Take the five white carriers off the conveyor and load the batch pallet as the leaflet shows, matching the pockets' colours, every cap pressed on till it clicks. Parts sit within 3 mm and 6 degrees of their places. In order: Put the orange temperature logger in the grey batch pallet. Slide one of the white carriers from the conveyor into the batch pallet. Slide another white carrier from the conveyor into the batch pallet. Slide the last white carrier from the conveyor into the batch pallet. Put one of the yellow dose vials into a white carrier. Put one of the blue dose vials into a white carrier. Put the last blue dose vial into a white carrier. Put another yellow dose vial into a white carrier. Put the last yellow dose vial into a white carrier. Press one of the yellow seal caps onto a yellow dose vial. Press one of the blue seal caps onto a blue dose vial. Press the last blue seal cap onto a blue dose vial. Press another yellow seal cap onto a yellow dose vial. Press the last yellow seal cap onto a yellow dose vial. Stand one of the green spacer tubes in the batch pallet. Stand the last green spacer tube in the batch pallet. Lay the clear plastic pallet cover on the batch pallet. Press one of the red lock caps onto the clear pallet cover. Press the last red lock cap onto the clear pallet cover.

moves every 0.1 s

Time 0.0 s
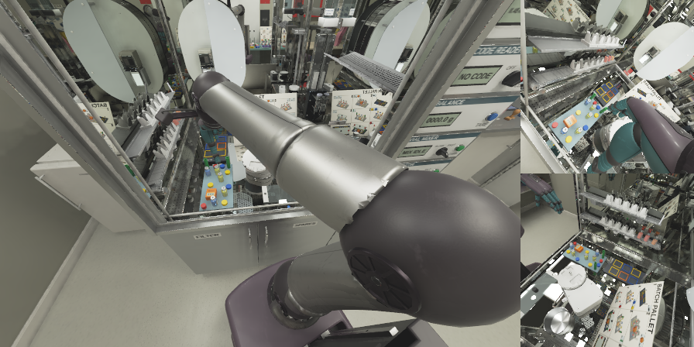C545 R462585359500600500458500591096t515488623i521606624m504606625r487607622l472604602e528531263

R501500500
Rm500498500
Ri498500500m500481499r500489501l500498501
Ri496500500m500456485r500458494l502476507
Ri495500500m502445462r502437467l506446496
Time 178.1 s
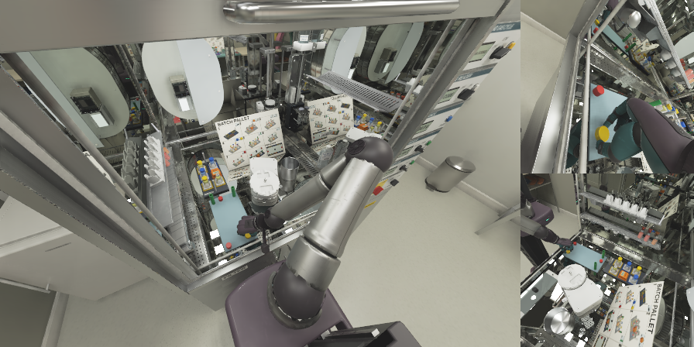C545 R485690337501598518400500509014t515524624i515563625m506543574r490540566l479539559e565569330

R500499500t502522494i503480493l501500497
R500496504500501500500m500500497r500500497
R497492510500502500500m500500497r500500497l501501497
R489487525500505500500m500500497r500500497
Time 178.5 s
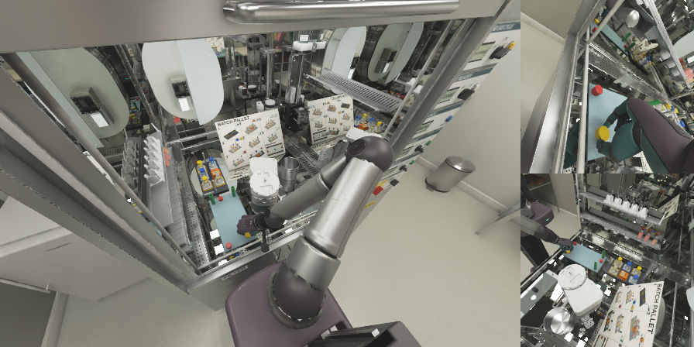C545 R485690338501598518400500509012t515526624i515562625m506544571r490540563l480539556e565568330

R480484539500507500500m500500497r500500497l500500498
R471481552500509500500m500500497r500500497l500500498
R466479559500511500500
R464477562500512500500m500500497r500501497l500501498
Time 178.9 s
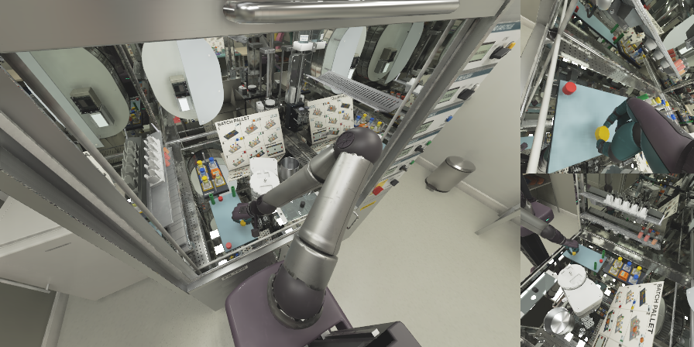C545 R479685350503598517401500516012t515526624i515562625m506544567r491540559l479540553e554562331

R463477563500512500500
R463477563500512501500m500500497
R462477563501512501500m500501498r499501499l500501499
R463477563501512500500
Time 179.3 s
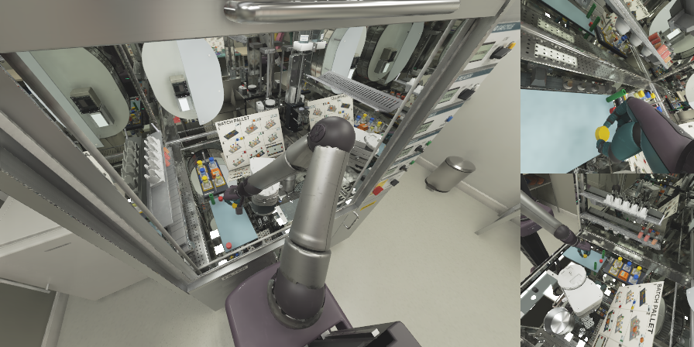C545 R466678373505599516405500531013t515526624i515562625m506544564r490541557l479541552e538557333

R463477563501512500500
R463476564501512500500r500501499
R463476564501512500500e436500499
R463476563501512500500e435505499
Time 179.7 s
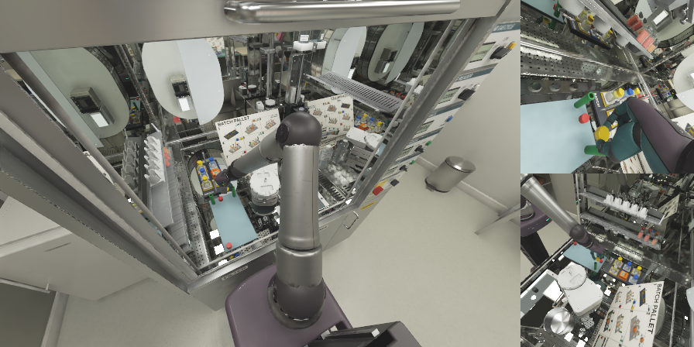C545 R455671393508599515410500543013t515526624i515562625m506545563r490542556l478541551e519555333

R463478562501511500500e437511500
R465484560501511500500e441519504
R468492555501510500500e448526508
R477503540501508500500e462526510
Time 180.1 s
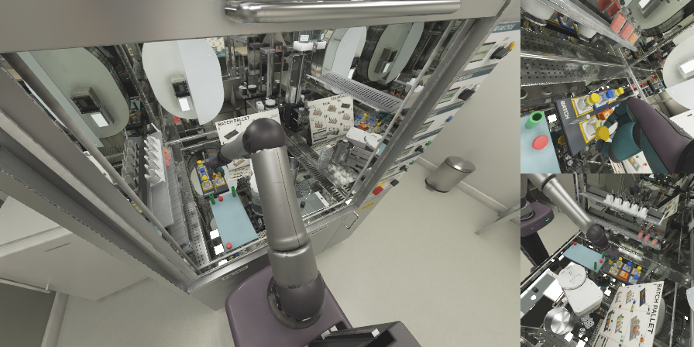C545 R444666412509599514416501554013t515526624i515562625m506545563r490542556l478541551e501560334

R486511523e477521510
R495512510e489514507
hold
hold
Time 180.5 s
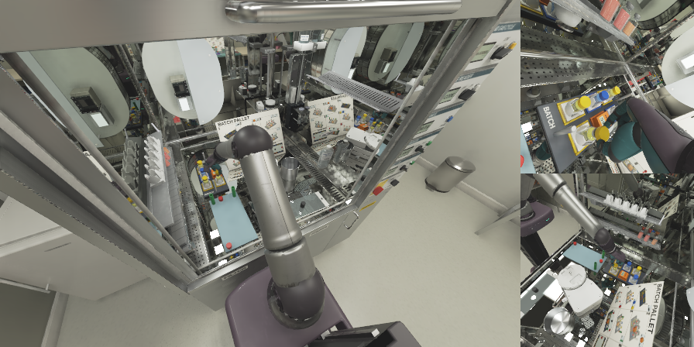C545 R440669418510599514418500557013t515526624i515562625m506545563r490542556l478541551e495565336

hold
hold
hold
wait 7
R500499499501500500500
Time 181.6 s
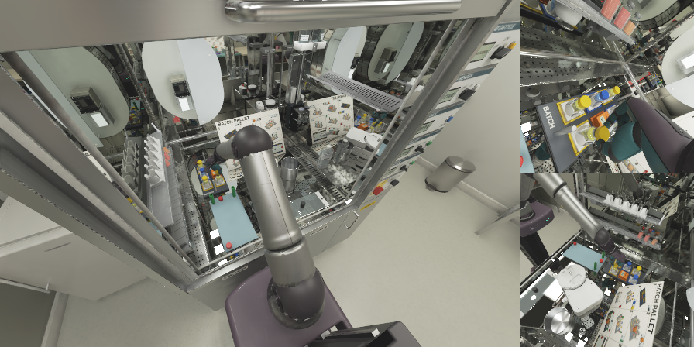C545 R440669418510599514418500557013t515526624i515562625m506545563r490542556l478541551e495565336

R499500499502500501500
R499502499
R499504499
R500506499
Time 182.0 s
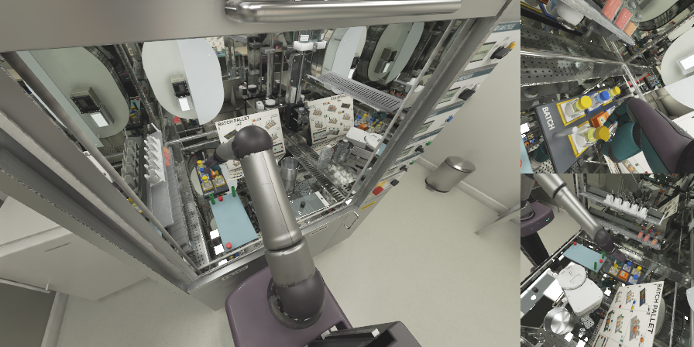C545 R439670418509598516418499557013t515526624i515562625m506545563r490542556l478541551e495565337

R500508499
R501509499t503521494l500501500
R501509500
R501509500
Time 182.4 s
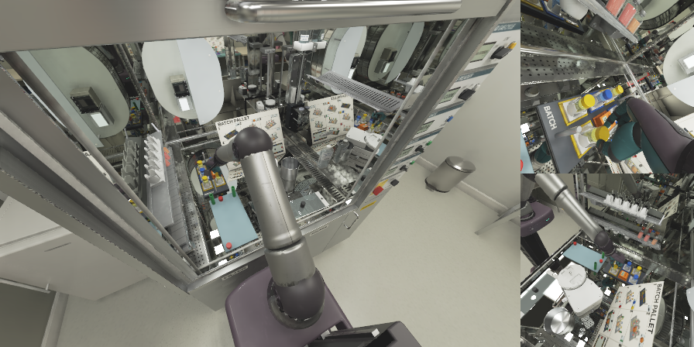C545 R439673418509598516418499557013t515526624i515562625m506545563r490543556l478542551e495567338

R501508500
hold
R502505499
hold
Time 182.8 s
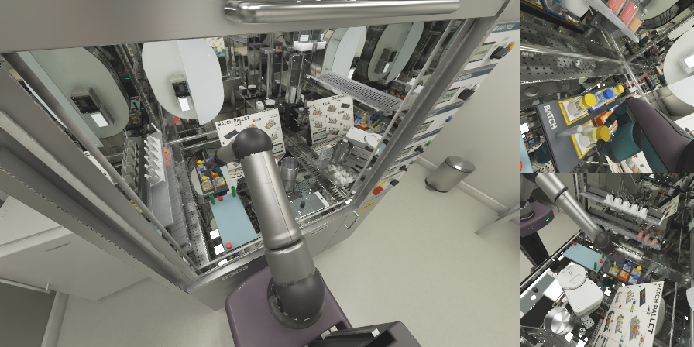C545 R439674419509598516418498557013t515526624i515562625m506545563r490543556l478542551e495568339

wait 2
R501501499t501510497i501490497
R501500499t500499500i500499500
R501499499t500498500i500502500
R502498499t500497500i500504500
R502493498t500494500i500510500m500500502r500499502l500499501
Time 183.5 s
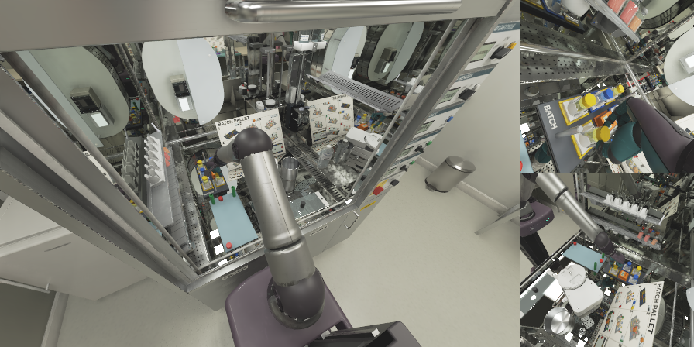C545 R439674419509598516418499557017t515523624i515565625m506545563r490543556l478542551e495568338

R504486496502500499500t500494500i500510500m500499505r500497503l501498505
R510481489507498497500t500498500i500506500m500500506r500498506l500499503
R517480481512497495500t500501500m500500506r500499504l501498505
R524485473516496493500t500502500m500500506r500500503l500499504
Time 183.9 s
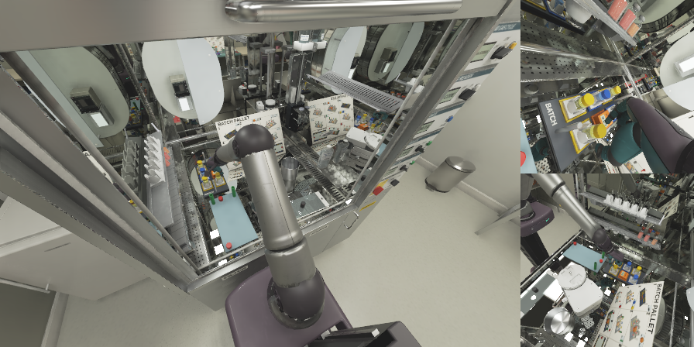C545 R442670416511597521417497556025t515519624i515573625m506544569r490540561l478540555e496563335

R528491469519496492500r500500502
R530497466520495491500m500500502r500500502
R531500465521495491500m500500501r500500502l501500501
R532501465521495491500r500500502l501500501
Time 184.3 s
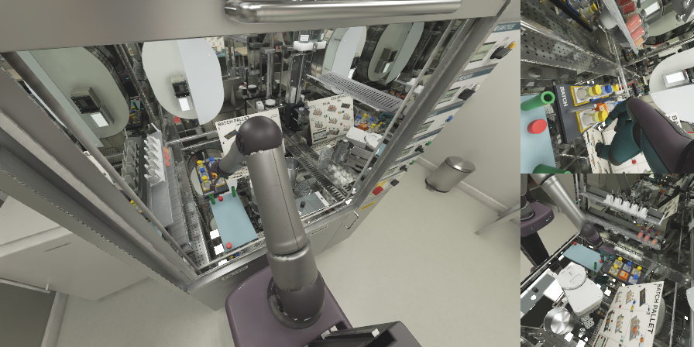C545 R451668407518589542414494551024t515520624i515573625m506544573r490540564l478539558e500554328

R532502466521495491500r500500502
R531502467521495491500m500500501
R528503470519495491500e495496494
R522503476515496493500
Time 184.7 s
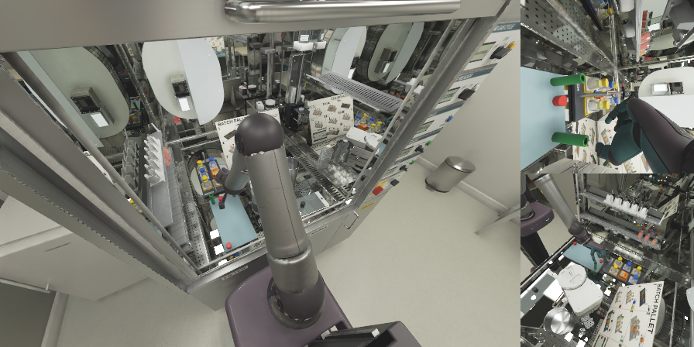C545 R460668398523575562411491544023t515520624i515573625m506544574r490540565l479539559e499551324

R516504484510498495500
R509503491
R505502495
hold
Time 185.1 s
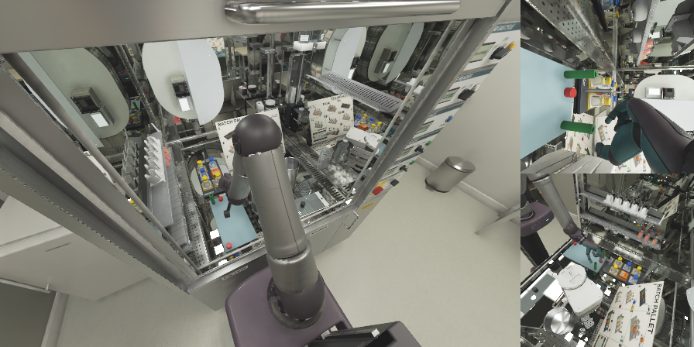C545 R464669394525568568410491542023t515520624i515573625m506544574r490540566l479539559e498552324

R501500498501500500500
hold
hold
R501499500
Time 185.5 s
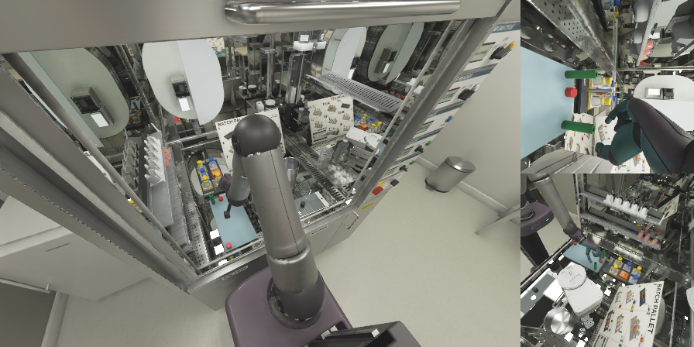C545 R464669394525568569410491542023t515520624i515573625m506544574r490540566l479539559e498552324

hold
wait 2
R500508499t500505500i500495500
R498516499
R498521499i500495500
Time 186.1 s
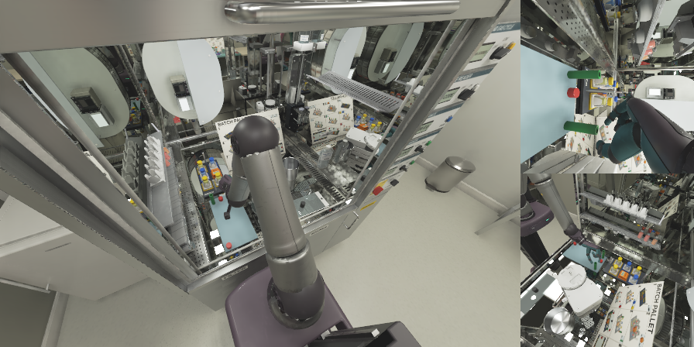C545 R464672394525568569410491542017t515524624i515569625m506544574r490540566l479539559e497553326

R499521499t500504500i500495500
R501515499i500495500
R501509499t500504500i500495500
Rt500504500i500495500
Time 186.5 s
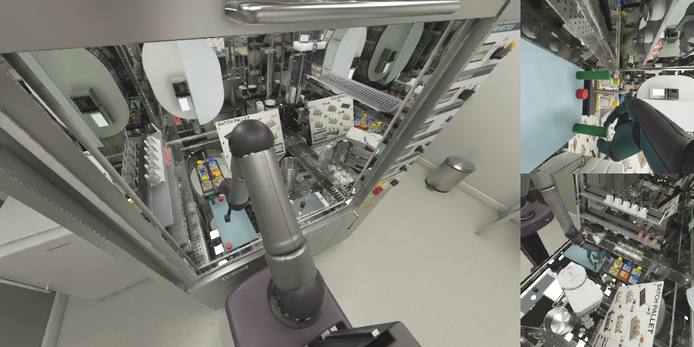C545 R463677394525568569410491542011t515528624i515564626m506544574r490540566l479539559e495557329

Rt500504500i500495500
Rt500504500i501495500
Rt500504500
Rt500503499i500496498m500500499
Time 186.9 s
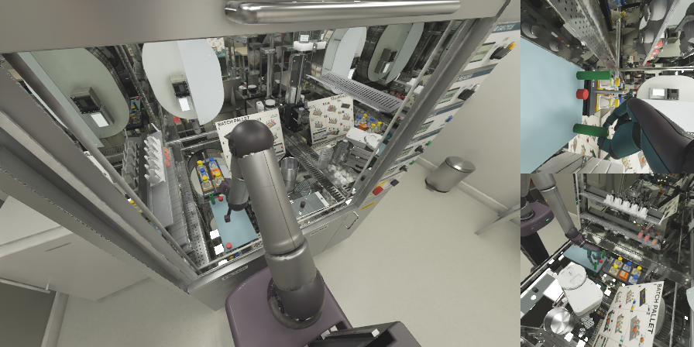C545 R463677394525568569410491542007t515531625i516561626m506544574r490540566l479539559e495558330

Rt501507498i501491497m500500497r500501498l500500498
Rt501509497i501490496r500500497
R502492500t501510497m500500497l501500497
R501483500t501510497m500500497r500500497
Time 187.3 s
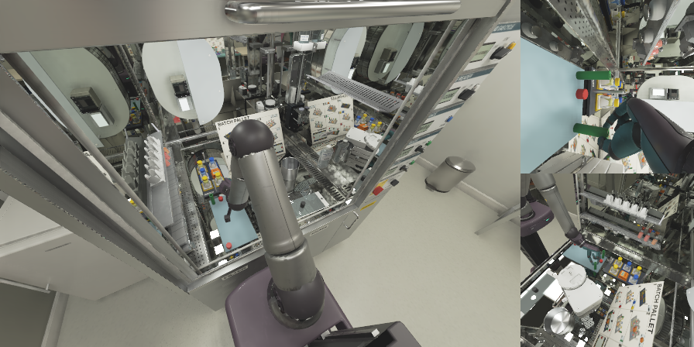C545 R463676394525568569410491542006t515531624i516559625m506544571r490540563l479539557e495557329

R499466504m500500497r500500497l501501498
R495453509500499500500m500500497l500500498
R484450522500498500500m500500497r500500497l500500498
R473455536500497500500
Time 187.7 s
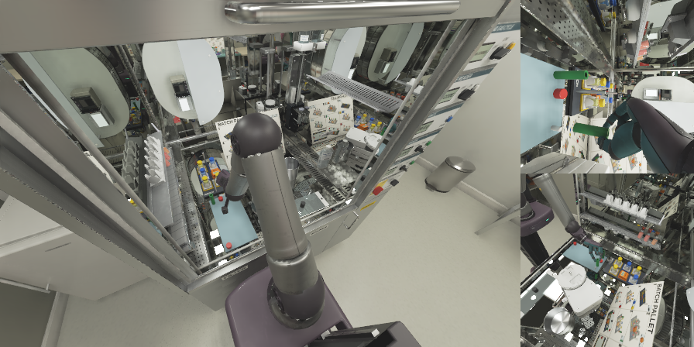C545 R461665397525568569409491541006t515531624i516559625m507544568r490540560l479540554e498550322

R463465547500496500500m500500497r500501497l500501498
R457474553500496500500e491511509
R454479555500496500500m500500497l500501498e486518516
R454482556500495500500r499501499e483523520
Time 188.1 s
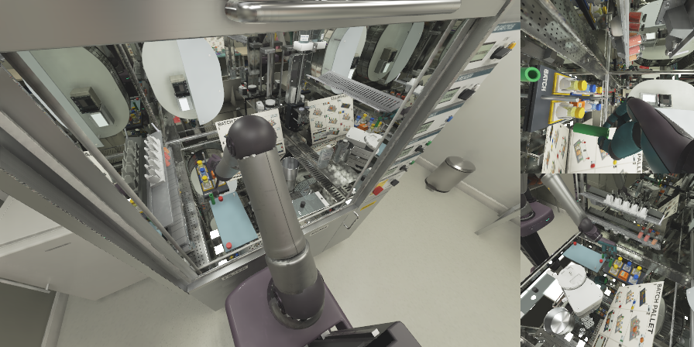C545 R449655413522568570408492538006t515531624i516560625m507544565r491541557l479541552e496551322

R454482557500495501500
R453483557500495501500
R454483557501495501500m500501499r500501499l500501499
R453484556501495500500
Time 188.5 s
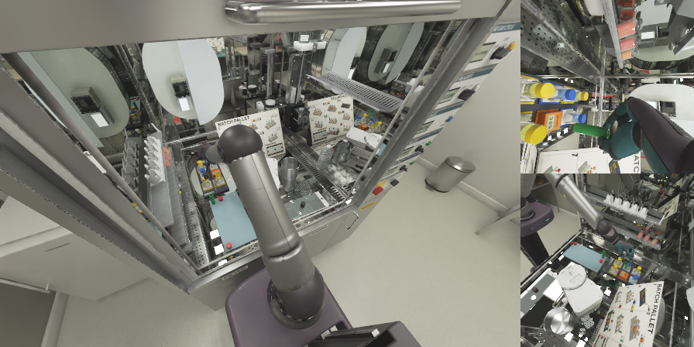C545 R432650433518568571406492532006t515531624i516560625m507545563r490542556l478542551e489560329

R454484557501495500500
R454486556501495500500
R457492553500496501500
R461499547500496501500
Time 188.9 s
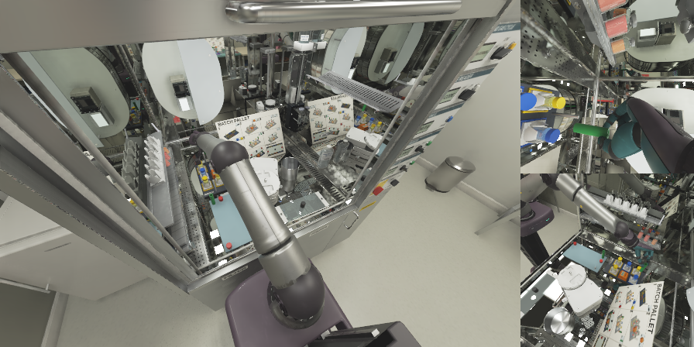C545 R418646451515568571404492528006t515531624i516560625m507545563r490542556l478542551e480576336

R471508534
R483515519
R493514508
hold
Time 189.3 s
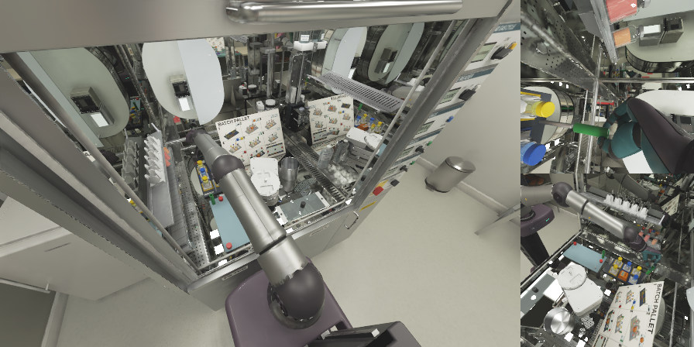C545 R412650457514569571404492526006t515531624i516560625m507545563r490542556l478542551e476593341

hold
R501500500501499500500
hold
hold
